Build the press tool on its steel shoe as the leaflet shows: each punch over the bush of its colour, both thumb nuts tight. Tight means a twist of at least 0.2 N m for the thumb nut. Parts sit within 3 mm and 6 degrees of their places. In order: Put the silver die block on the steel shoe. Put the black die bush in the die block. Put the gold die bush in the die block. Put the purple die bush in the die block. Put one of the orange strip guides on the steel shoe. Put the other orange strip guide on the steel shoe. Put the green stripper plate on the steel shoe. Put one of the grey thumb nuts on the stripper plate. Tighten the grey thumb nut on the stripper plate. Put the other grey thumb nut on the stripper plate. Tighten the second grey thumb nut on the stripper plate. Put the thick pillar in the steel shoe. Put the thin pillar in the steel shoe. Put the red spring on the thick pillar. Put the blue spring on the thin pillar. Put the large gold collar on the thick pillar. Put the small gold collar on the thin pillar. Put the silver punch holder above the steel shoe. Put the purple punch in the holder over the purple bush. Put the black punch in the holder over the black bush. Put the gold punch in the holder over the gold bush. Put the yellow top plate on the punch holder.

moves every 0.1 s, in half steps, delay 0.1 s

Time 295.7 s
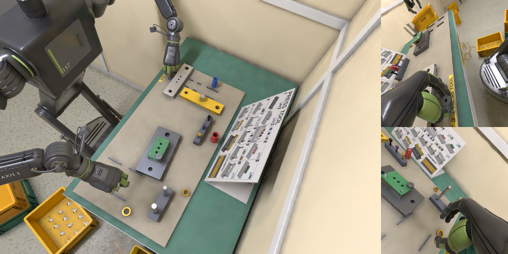C562 R453702305499600500598501480037t515520625i524573626m506572625r490540566l479539560e357645286 L489737459500600500511500599020t515472625i524437626m506435626r490460566l479461560e456650533

Lt501492497i499504498m500503498r500500499l500500499
Lt502486495i499506497m500506497r500500497l501500497
Lt502485496i499507498
Lm500507498r500500497l501499497
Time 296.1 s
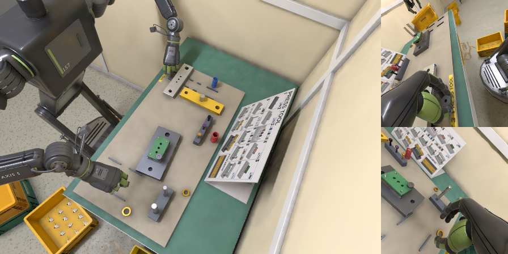C562 R453702305499600500598501480037t515520625i524573626m506572625r490540566l479539560e357645286 L489737459500600500511500599018t515470624i524438625m506436625r490460564l479461558e456650533

Lr500500497
Lr500500497l500500498
Lr500500497l500500498
hold
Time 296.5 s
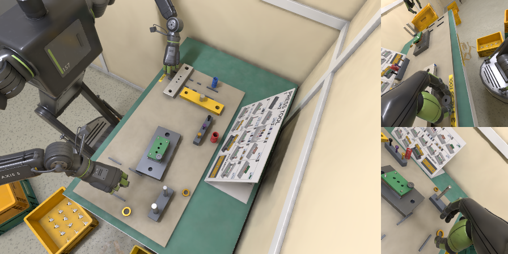C562 R453702305499600500598501480037t515520625i524573626m506572625r490540566l479539560e357645286 L489737459500600500511500599017t516470624i524439626m506437625r490460561l479460555e456650533

Lr500499497l500499498
hold
hold
Lr499499499l500499499
hold
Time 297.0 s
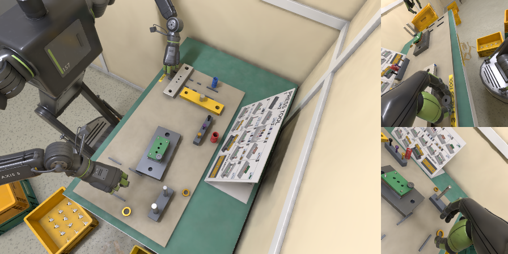C562 R453702305499600500598501480037t515520625i524573626m506572625r490540566l479539560e357645286 L489737459500600500511500599017t516470624i524439626m506437625r490459557l479459552e456650533

hold
L498486501i498508497r500498499l500499499
L498470501
L499454498499496498500
L498444492500490500500
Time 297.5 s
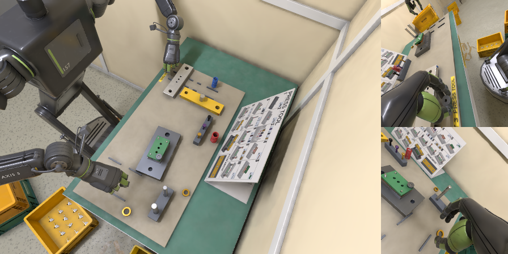C562 R453702305499600500598501480037t515520625i524573626m506572625r490540566l479539560e357645286 L489733459500600500511501599017t515470624i524439625m506437625r490457556l478458551e455649533

L498444474500484500500
L498448456502480499500
L499456438500478500500
L499464429500478500500
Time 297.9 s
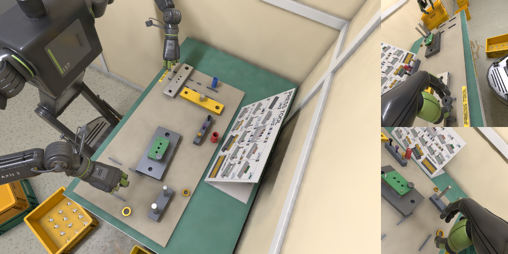C562 R453702305499600500598501480037t515520625i524573626m506572625r490540566l479539560e357645286 L489721452500600500498500600017t515470624i524439625m506437625r490457556l478458551e452646534

L499474429500476500500
L498480432500474500500
L495486436500472500500
L493492436500470500500
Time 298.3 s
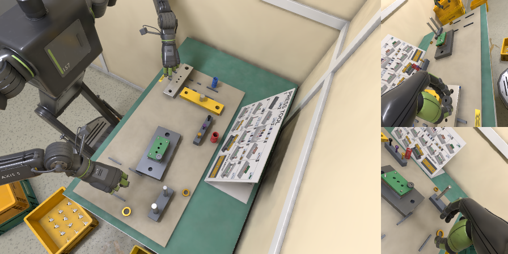C562 R453702305499600500598501480037t515520625i524573626m506572625r490540566l479539560e357645286 L489716436500600501480500598017t515470624i524439625m506437625r490457556l478458551e460651530

L492492435498468501500
L493492432498468501500
L493492432500468500500
L493492432499468498500
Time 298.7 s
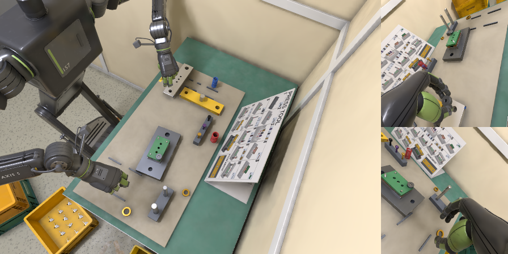C562 R453702305499600500598501480037t515520625i524573626m506572625r490540566l479539560e357645286 L488715421499600500458500591017t515470624i524439625m506437625r490457556l478458551e471658521

L493492432499468498500e559534422
L493494432500468500500
L495494431500470500500
L493496432500470500500
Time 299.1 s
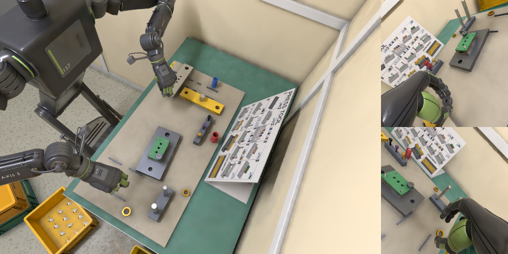C562 R453702305499600500598501480037t515520625i524573626m506572625r490540566l479539560e357645286 L487714406500600500437500578017t516470624i524439625m506437625r490457556l478458551e484667504

L493496432500468500500
L492496430499468498500
L492496430499470498500
L494496434500470500500e514514393
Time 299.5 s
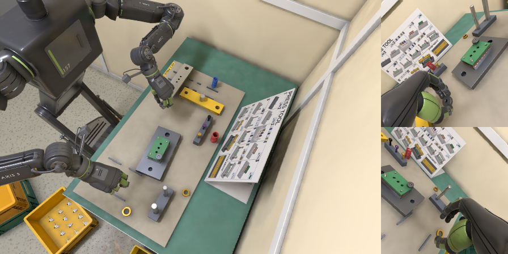C562 R453702305499600500598501480037t515520625i524573626m506572625r490540566l479539560e357645286 L486714390500600500420500561017t516470624i524439625m506437625r490457556l478458551e492674481

Re500494500 L497498435500470500500e506508394
R497498504 L497498435500470500500e497510399
L496500433500470500500e489510401
L497504435499468498500e482510404
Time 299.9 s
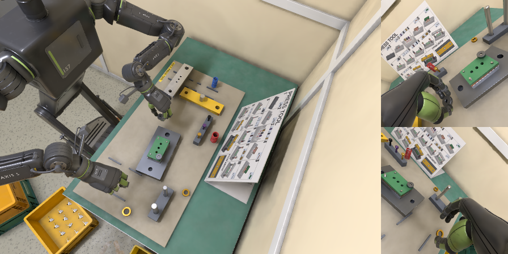C562 R453702305500600500598500480037t515520625i524573626m506572625r490540566l479539560e357644286 L485714375499600500409499540017t516470624i524439625m506437625r490457556l478458551e493677458

L497510435499468498500e477504409
L498514436500470500500e480486414
L499512447500474500500t502486496i499506498m500507497e484474427
L499508462499480498500e490472447
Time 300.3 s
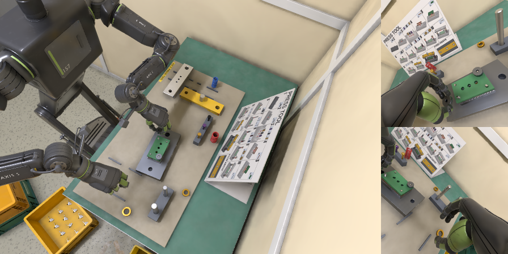C562 R453702305499600500598501480037t515520625i524573626m506572625r490540566l479539560e357644286 L485717360500600501402499518017t516470624i524439625m506437625r490457556l478458551e489677438

L499504480499490498500e494482470
hold
L499496503498500501500
hold
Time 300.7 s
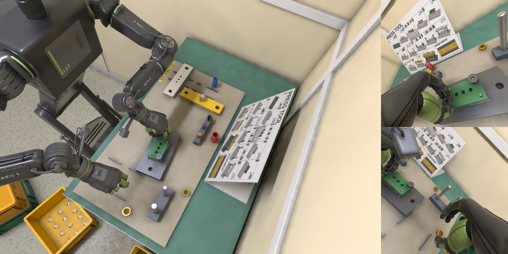C562 R453702305499600500598501480037t515520625i524573626m506572625r490540566l479539560e357644286 L485718356500600500401500511017t516470624i524439625m506437625r490457556l478458551e488673430

hold
hold
L497498504499500498500
L497500504
L497500504498500496500
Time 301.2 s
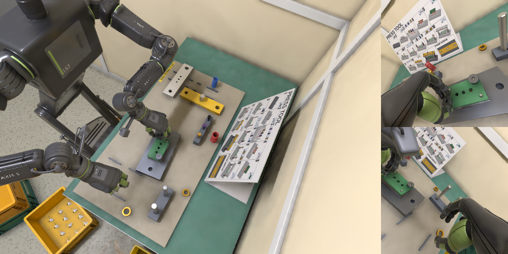C562 R453702305499600500598501480037t515520625i524573626m506572625r490540566l479539560e357644286 L485718356500600500401500511017t516470624i524439625m506437625r490457556l478458551e488673431

L497500504497500495500
L497502504
L497502504498500496500
L497502504
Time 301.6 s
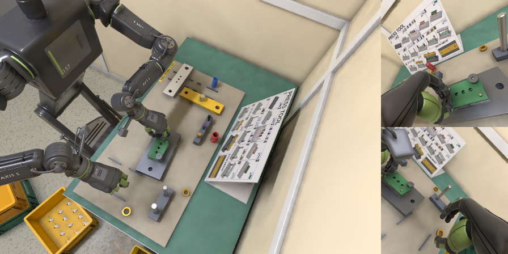C562 R453702305499600500598501480037t515520625i524573626m506572625r490540566l479539560e357644286 L485718356503600499401503511017t516470624i524439625m506437625r490457556l478458551e488674431

L499502503
L499502503
hold
L498500501
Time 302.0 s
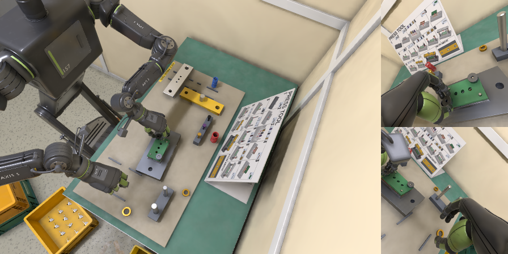C562 R453702305499600500598501480037t515520625i524573626m506572625r490540566l479539560e357644286 L484719356504600498401504511017t516470624i524439625m506437625r490457556l478458551e487675431

L498502501
hold
L499500503
hold
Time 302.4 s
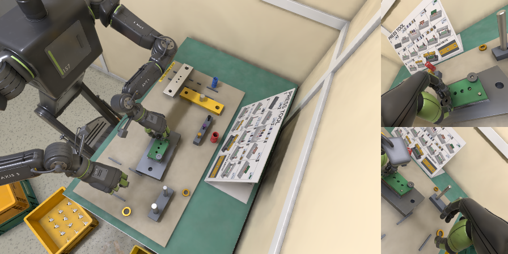C562 R453702305499600500598501480037t515520625i524573626m506572625r490540566l479539560e357644286 L484720356504600498401504511017t516470624i524439625m506437625r490457556l478458551e487675431

hold
hold
L499500503501512502500
L499500503502526504500
L499500503502530504500
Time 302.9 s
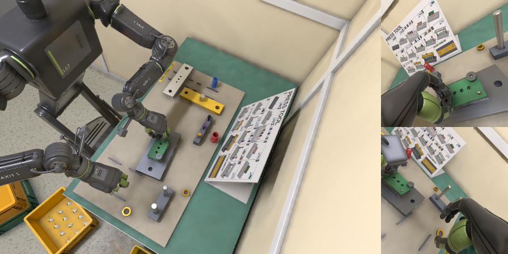C562 R453702305499600500598501480037t515520625i524573626m506572625r490540566l479539560e357644286 L484720356503600499402503517017t516470624i524439625m506437625r490457556l478458551e488675432

L496500502502530504500t500487496
L496502502502532504500e513488522
L496502502501530502500
L497502504501518502500
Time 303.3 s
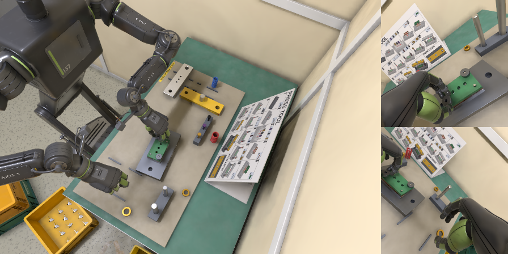C562 R453702305499600500598501480037t515520625i524573626m506572625r490540566l479539560e357644286 L484720356501600500408501539017t516470624i524439625m506437625r490457556l478458551e491673437

hold
hold
L497502504500512500500
L497502504500526500500
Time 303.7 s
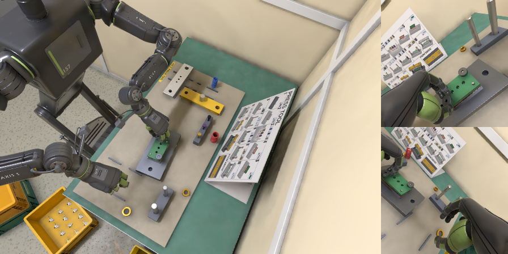C562 R453702305499600500598501480037t515520625i524573626m506572625r490540566l479539560e357644286 L484720356500600500411500545017t516470624i524439625m506437625r490457556l478458551e492672439

L497500504501540502500
L497500504501550502500
L497502504500556500500e513484540
L497502504500558500500e512482539
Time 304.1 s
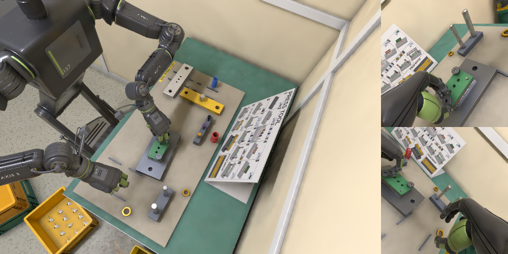C562 R453702305499600500598501480037t515520625i524573626m506572625r490540566l479539560e357644286 L484720356500600500430500571017t516470624i524439625m506437625r490457556l478458551e494671445

L496500504500556500500e508484534
L497502504498556501500e508486530
L497502504499556503500
L496500504500556500500
